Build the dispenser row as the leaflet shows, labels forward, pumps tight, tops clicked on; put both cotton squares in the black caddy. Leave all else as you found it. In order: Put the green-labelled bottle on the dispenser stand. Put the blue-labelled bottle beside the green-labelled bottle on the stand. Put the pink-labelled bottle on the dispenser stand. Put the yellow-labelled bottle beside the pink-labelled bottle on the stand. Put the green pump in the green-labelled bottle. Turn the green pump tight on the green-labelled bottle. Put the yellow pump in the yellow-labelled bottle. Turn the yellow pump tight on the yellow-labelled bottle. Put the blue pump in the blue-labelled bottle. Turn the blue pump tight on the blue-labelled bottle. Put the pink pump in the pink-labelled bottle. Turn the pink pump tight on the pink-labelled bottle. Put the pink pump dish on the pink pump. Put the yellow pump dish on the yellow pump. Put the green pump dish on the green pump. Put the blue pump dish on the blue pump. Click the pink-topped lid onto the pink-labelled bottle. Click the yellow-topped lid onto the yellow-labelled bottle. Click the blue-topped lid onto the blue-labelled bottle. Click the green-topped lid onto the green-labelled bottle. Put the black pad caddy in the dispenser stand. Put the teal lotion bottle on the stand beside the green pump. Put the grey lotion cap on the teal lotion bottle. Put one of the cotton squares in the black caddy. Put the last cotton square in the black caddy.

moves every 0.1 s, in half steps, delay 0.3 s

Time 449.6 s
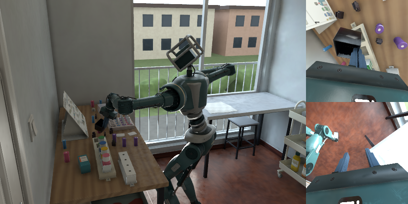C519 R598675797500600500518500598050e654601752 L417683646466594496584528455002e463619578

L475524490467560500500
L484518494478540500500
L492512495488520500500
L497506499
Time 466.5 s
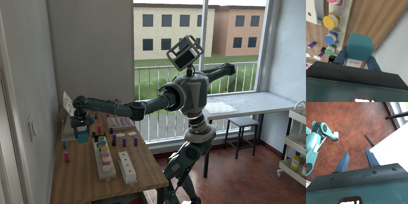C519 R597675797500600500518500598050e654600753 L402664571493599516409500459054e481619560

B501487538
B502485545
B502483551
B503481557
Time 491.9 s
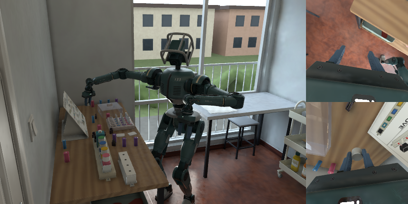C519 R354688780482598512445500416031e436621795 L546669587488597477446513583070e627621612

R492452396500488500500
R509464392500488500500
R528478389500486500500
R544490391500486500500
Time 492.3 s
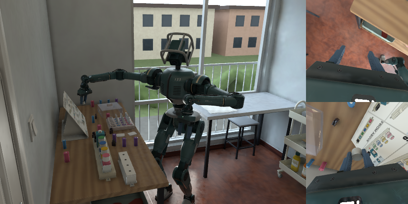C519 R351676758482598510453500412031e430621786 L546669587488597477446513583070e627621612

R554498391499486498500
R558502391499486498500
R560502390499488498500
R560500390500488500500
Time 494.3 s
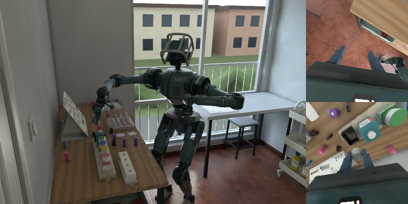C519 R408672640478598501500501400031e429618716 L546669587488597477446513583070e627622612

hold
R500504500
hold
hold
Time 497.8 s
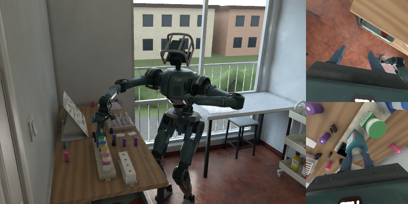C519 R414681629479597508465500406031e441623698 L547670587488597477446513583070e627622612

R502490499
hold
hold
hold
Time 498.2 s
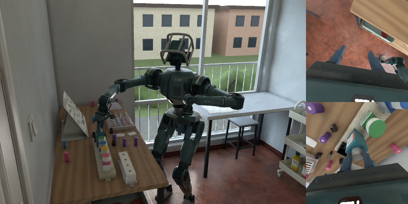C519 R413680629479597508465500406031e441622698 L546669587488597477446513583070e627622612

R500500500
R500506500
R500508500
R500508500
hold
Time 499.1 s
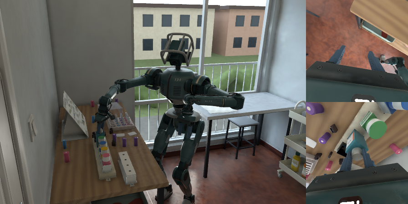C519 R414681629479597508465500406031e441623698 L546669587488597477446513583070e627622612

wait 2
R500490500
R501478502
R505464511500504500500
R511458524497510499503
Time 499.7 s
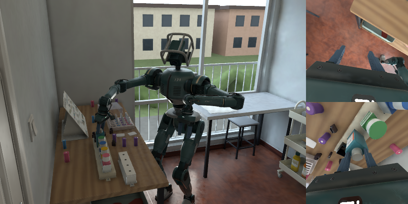C519 R413682629479597508465500406041e441623698 L546669587488597477446513583070e627622612

R524456551493520497500
R537462576491532494500
R542472590491538494500
R545484595491538494500
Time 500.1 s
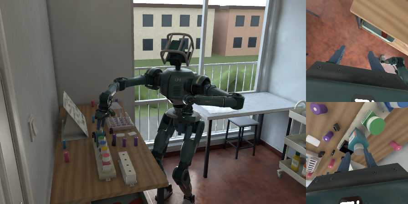C519 R414676631479597508463500407041e438619701 L546670587488597477446513583070e627622612

R548494600493540493500
R550506603492544491500
R546530594493544490500e479514590
R542554583493546490500e487518580
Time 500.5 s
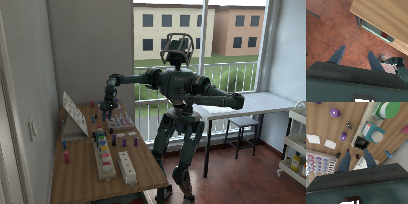C519 R423668650484599505440494420042e427617722 L546669587488597478446513583070e627622612

R534576566493546490500
R529592555495544489500
R528598551496542491500
R526594547496540491500
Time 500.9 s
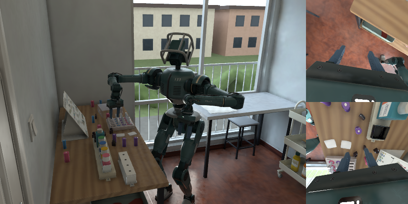C519 R433674670491600503417494444044e422620741 L546669587488597477446513583070e627621612

R519570537497530492500
R511546524498518497500
R505524511499508498500
R502508503
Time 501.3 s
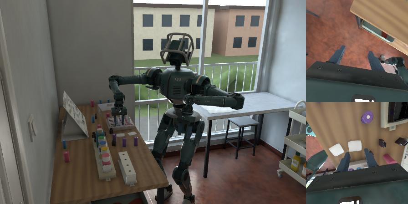C519 R439694681498600501404499474044e422628753 L546669587488597477446513583070e627622612

hold
R500500500
hold
hold
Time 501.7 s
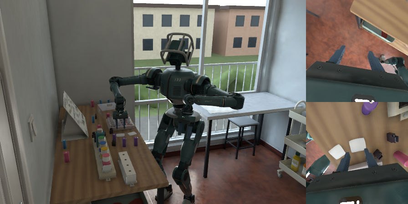C519 R440701684500600500402500482044e422631756 L546669587488597477446513583070e627622612

R500508500
R499516498
R500532496500498500500
R500544496
R498544497
R501538497
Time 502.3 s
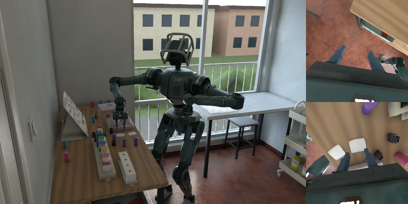C519 R440702684500600500402500482044e422631755 L546669587488597477446513583070e627622612

R499530498
R500524500
R500516500
R500510500
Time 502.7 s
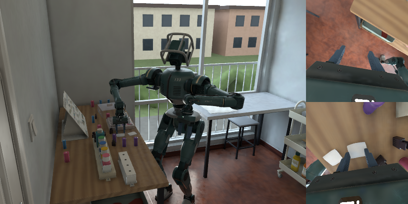C519 R440711683500600500402500481044e423635753 L546669587488597477446513583070e627622612

R500508500500498500500
hold
R501508502500500500500
hold
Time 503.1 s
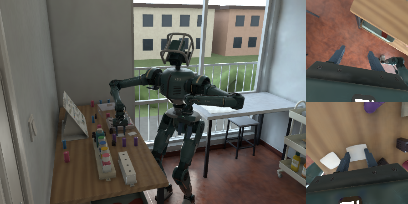C519 R440715683500600500402500481044e423637753 L546669587488597477446513583070e627622612

hold
R501508502502500499490
R501506502502500499490
R501506502500500500490
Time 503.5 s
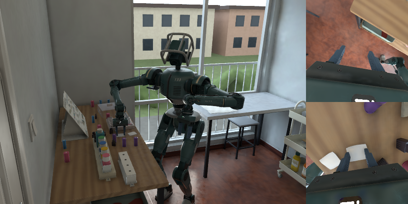C519 R440715683499600500402499480044e423637753 L546669587488597477446513583070e627622612

R501508502500500500490
R501508502500500500490
R501506502502500499490
R501506502502500499490
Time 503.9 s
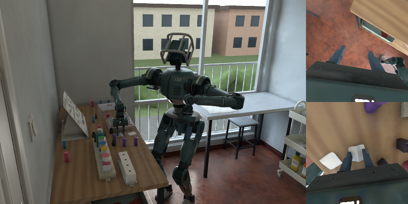C519 R440715683499600500402499480028e423637752 L546670587488597477446513583070e627622612

R501508502500500500493
R501506502500500500494
hold
hold
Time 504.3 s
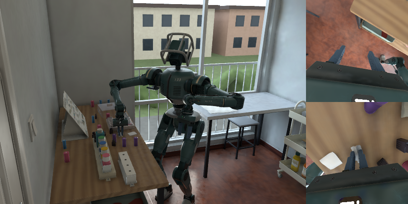C519 R440715683499600500402499480008e423637752 L546669587488597477446513583070e627622612

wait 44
R501496502
R499484503
R497468499500508500500
R494454494500520500500e497480502
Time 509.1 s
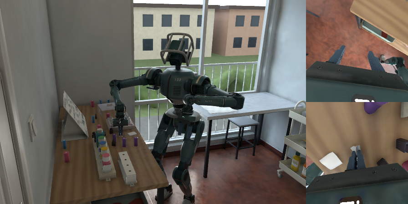C519 R440715683499600500402499480004e423637752 L546669587488597477446513583070e627622612

R487450484500544500500e496476493
R480452480500568500500
R475456473500586500500
R470458469500594500500
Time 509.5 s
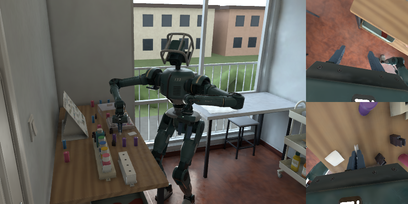C519 R439707682499600500400499491004e423634753 L546669587488597477446513583070e627622612

R470460469501598497500
R469464467499598498500
R468474466500594500500
R466486462500592500500e500492464
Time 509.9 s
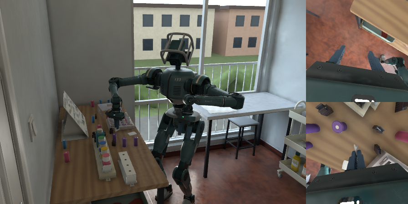C519 R433697676499600500416499554004e422631750 L546669587488597477446513583070e627621612

R465496461500592500500e502496463
R461498458501596502500
R460500457500598500500
R460500457500596500500
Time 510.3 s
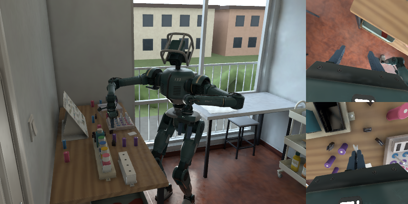C519 R426693669500600500471500596004e422630744 L546669587488597477446513583070e627621612

R461500458500594500500
R462500460498590501500
R462502460498590501500
R462502460500588500500
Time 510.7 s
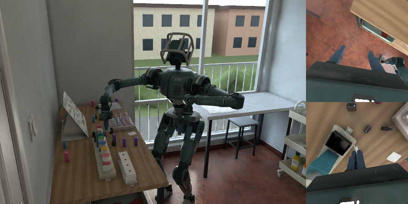C519 R418692659501600501543499590004e424631735 L546669587488597477446513583070e627621612

R470502469501570502500
R479500478501548502500
R491502489498526501500
R498504497
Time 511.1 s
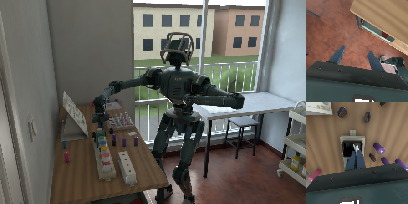C519 R411693652501600500586499551004e427632725 L546669587488597477446513583070e627621612

hold
R500502500
hold
hold
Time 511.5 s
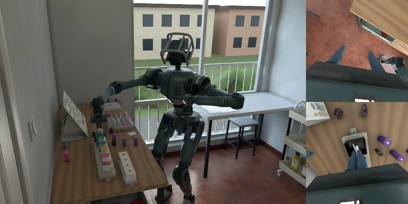C519 R408693649500600500595500530004e428633721 L546669587488597477446513583070e627621612

hold
R498504501
R497510499
R497520499
R497532499
R498540501
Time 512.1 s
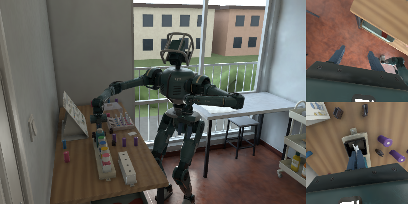C519 R408694649500600500595500530004e428633721 L546669587488597477446513583070e627621612

R498542501
R500544500
R500542500
R500532500
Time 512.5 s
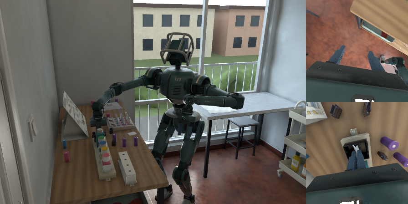C519 R407701649500600500595500530004e429636720 L546669587488597477446513583070e627621612

R500520500
hold
R500502500
hold
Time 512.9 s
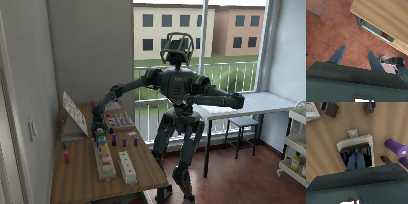C519 R407709649500600500595500530004e431640719 L546669587488597477446513583070e627621612

hold
R500500500500500500524
hold
hold
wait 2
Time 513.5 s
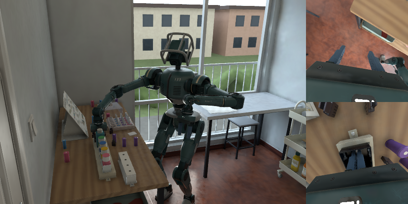C519 R407710649500600500595500530006e431640719 L546669587488597477446513583070e627621612

hold
hold
hold
R500490500
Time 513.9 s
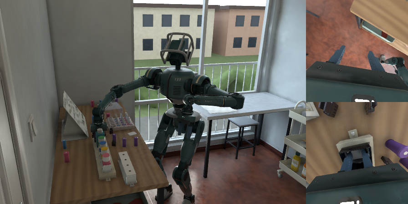C519 R407710649500600500595500530028e431640719 L546669587488597477446513583070e627621612

R500478500
R500462500
R503450501500498500500
R509450506500486500500
R517458515500468500516
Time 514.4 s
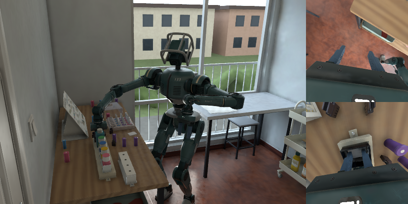C519 R407707649500600500595500530028e430639719 L546669587488597477446513583070e627621612

R531474525502446499500
R542488532502426499500
R550498537500414500500
R553500542500406500500e486490548
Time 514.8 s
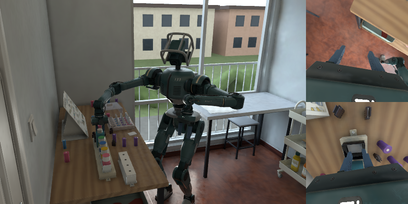C519 R410696651500600500589500546034e428635723 L546669587488597477446513583070e627621612

R553500542500406500500
R552500540502410499500
R553502542502408499500
R554500543500404500500
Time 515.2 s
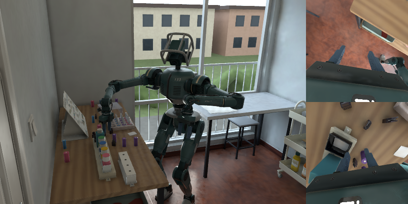C519 R421696659499600500542500591044e424633733 L546670587488597478446513583070e627622612

R556500542500402500500
R556500542502402499500
R552500540502408499500
R552502540500410500500e497490525
